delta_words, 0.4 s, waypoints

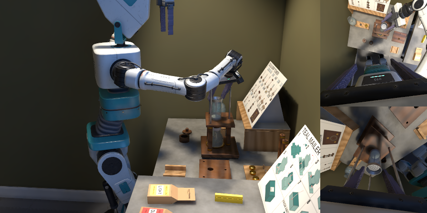R 270 535 1589, -20 86 46, -92 0 -40, 69. L 27 205 1662, 0 100 0, 24 0 -97, 128. Base. Camera 1555, -1 34 94, 100 3 0

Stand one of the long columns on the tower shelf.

R right 25 up 36 near 54 tipaway 0 L right 0
